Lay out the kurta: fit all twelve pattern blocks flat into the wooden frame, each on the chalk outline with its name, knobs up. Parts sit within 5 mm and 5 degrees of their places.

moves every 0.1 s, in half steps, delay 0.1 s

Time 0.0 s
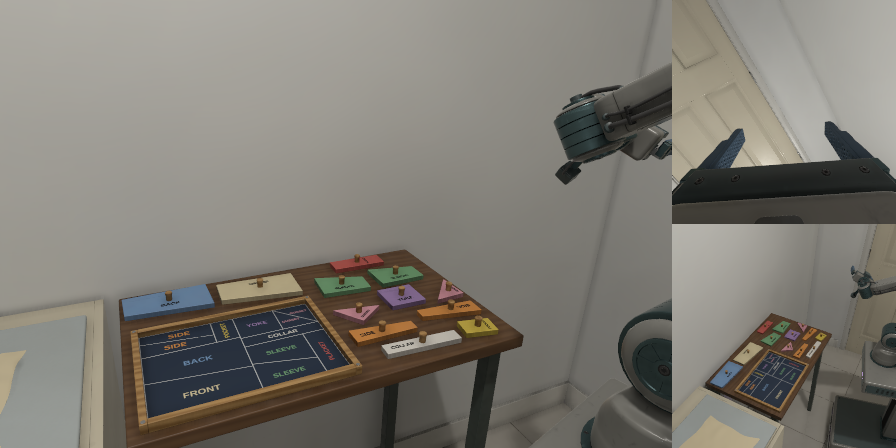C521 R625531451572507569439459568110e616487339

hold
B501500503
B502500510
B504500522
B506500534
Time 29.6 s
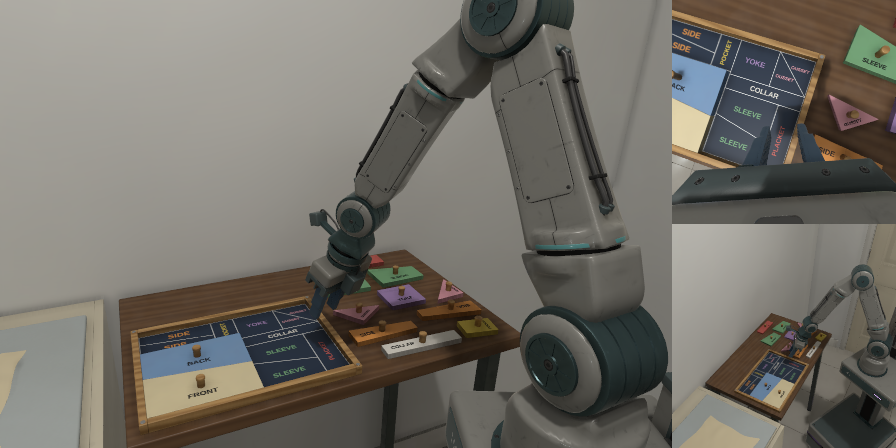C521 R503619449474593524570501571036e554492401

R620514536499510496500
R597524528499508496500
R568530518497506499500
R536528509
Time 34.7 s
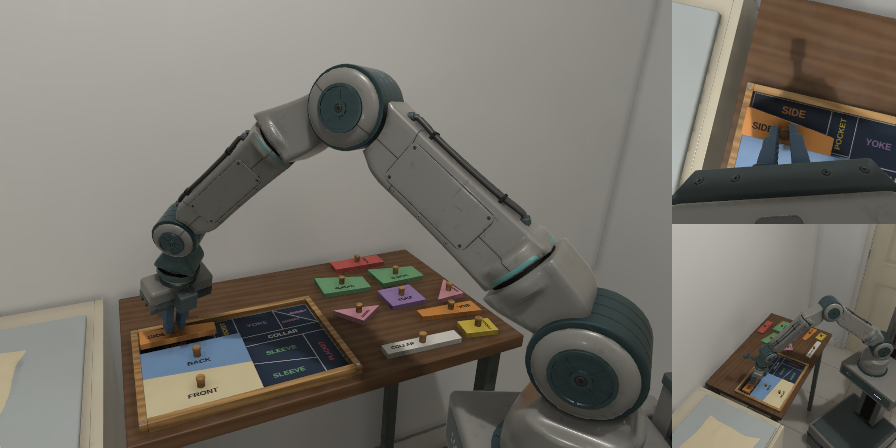C521 R428627443479594525574499567013e506519403

hold
R500500500
R499504498
R499508498
R500512500
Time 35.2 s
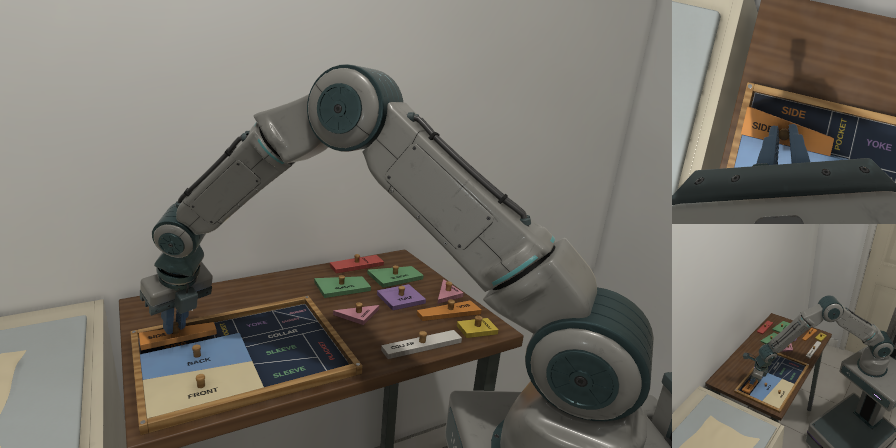C521 R428628443479594525574499567013e506520403

R501510497
R500510496
R498508494
R499508496
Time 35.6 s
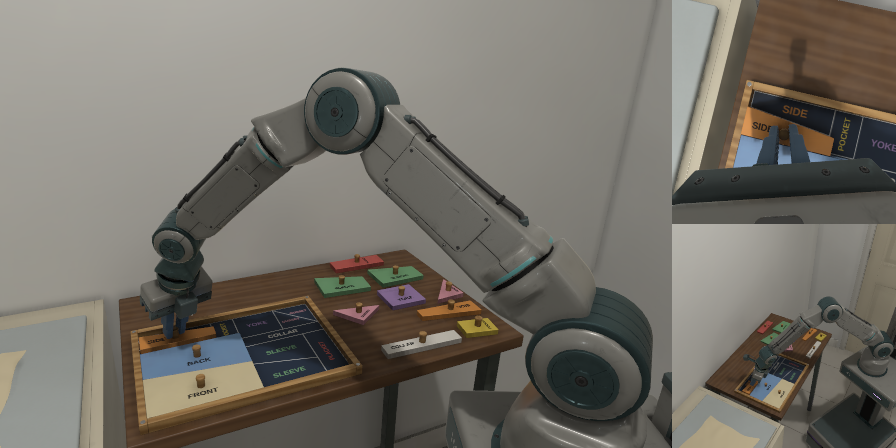C521 R428630443478594525574499567013e505521403

R499506498
R499506498
R499506498
hold
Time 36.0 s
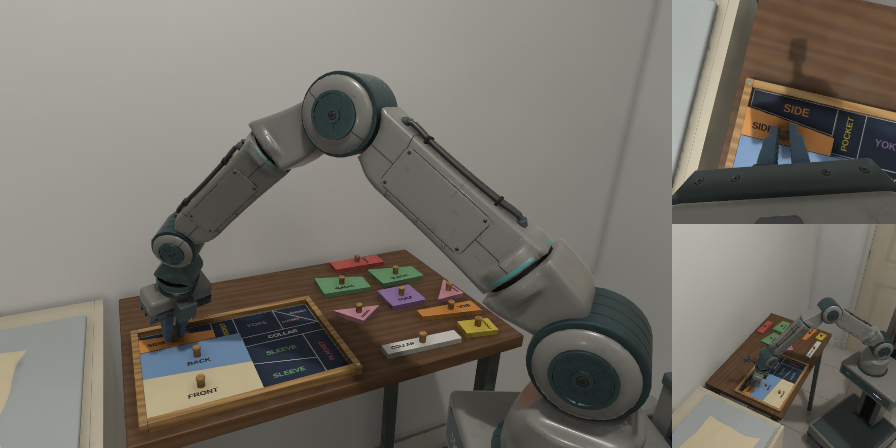C521 R428631442479594525574499567013e504521402

hold
R499502498500500500512
hold
hold
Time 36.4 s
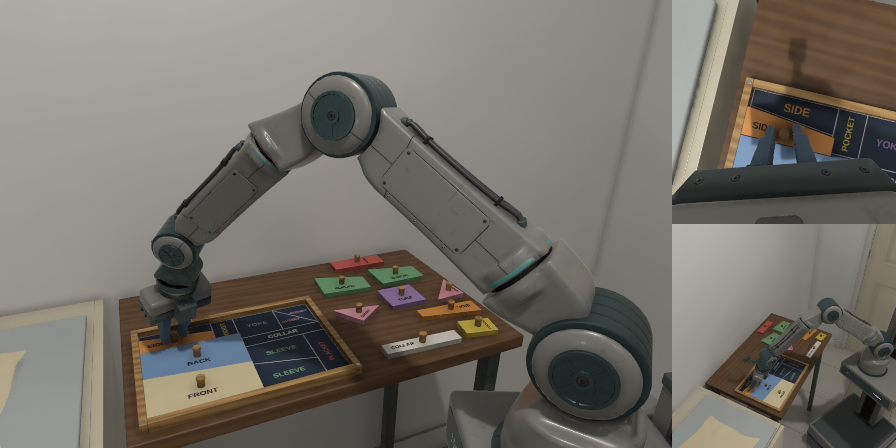C521 R427632442479594525574499567025e504521402

hold
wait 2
R500488500
R503474501e515488505
R510458503
